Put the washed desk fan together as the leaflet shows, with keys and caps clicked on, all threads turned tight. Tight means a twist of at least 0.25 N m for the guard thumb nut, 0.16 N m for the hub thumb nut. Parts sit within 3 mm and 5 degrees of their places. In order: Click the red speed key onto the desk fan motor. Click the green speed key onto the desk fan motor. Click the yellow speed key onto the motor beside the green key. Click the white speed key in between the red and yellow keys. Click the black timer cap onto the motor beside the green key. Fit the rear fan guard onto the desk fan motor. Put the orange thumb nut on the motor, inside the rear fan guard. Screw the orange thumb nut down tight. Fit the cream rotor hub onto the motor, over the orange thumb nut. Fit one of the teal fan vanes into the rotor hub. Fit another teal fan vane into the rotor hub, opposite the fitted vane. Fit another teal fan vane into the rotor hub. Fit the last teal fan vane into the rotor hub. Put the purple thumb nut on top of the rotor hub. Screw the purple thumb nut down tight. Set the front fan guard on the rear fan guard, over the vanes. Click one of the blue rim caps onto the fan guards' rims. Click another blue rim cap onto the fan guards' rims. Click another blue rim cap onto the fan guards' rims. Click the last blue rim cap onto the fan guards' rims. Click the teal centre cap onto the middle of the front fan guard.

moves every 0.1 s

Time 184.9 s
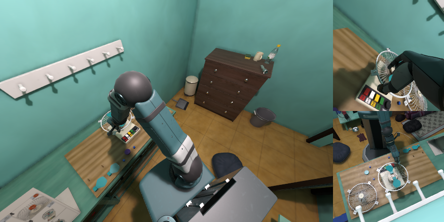C550 R409671350493600499421495561035t515512624i515580625m506544574e478547310

R497512434491502508500t500501500i500498500
R497515435490502508500t501505500i501496500m500500498
R497518435489502508500t500502500i500497500m500499500
R496522436489501507500
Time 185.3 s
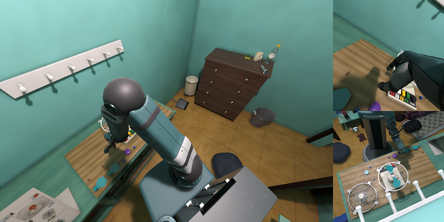C550 R408677326483598487423495564028t515516624i515576625m506544573e474547302

R496528438489500507500t500504500m500500501
R497533441489500506500i500497500
R498539447490500505500i500499500
R498544456491500504500t500503500i500496500
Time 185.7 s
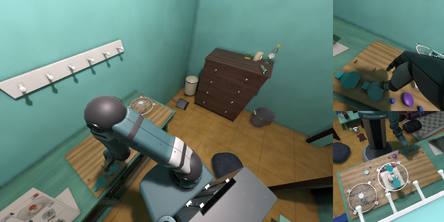C550 R407692300474592472424498565023t515520624i515573625m506543574e461557296

R498542470493500503500t500501500i500501500
R499534484496501502500i500501500
R500519494498501502500
hold
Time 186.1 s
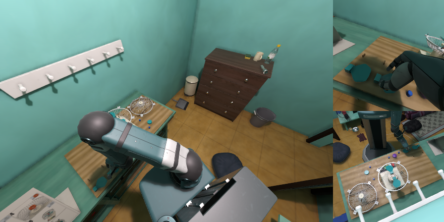C550 R407704294471590467425500566023t515521624i515573625m506544574e450570294

hold
hold
R496507495499499500500
R493513491499498500500
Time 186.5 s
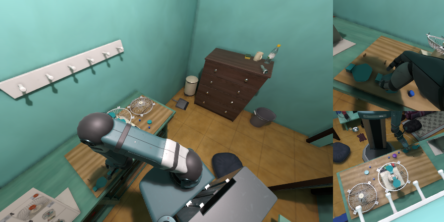C550 R405706292471590466424500565023t515521624i515574625m506544574e449571293

R492515490
R493513492
R496513495500499501500
R498511498
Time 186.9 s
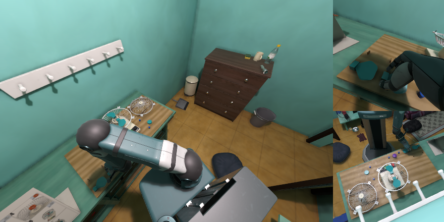C550 R403712289471589465423500564023t515521624i515574625m506544574e445577291

R499507499
hold
hold
Rt500504500i500495500
hold
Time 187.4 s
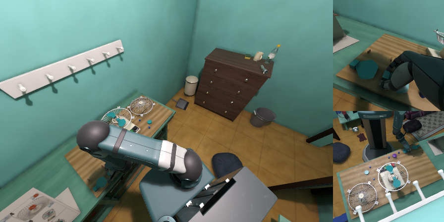C550 R403713289471589465423500563022t515521624i515573625m506544574e444579291

Rt500504500i500495500
Rt500504500i500495500
Rt500504500i500495500
Ri500495500
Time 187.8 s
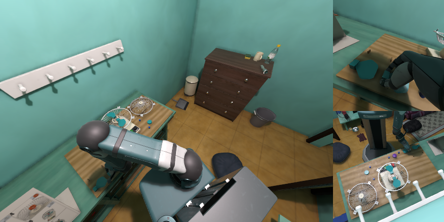C550 R403713289471589465423500563014t516526624i515567626m506544574e444579291

Rt500504500i500495500
Rt500501499i500497499
R501499500t500503499i500496499m500500497
R501496500
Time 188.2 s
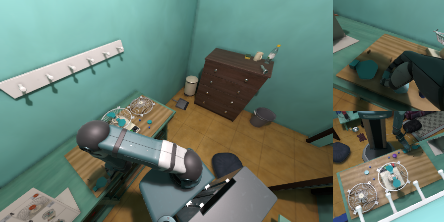C550 R403713289471589465423500563012t516527624i515566626m506544574e445579291

R501492500m500500497
R501490500m500500497
R500490500m500500497
R500494499
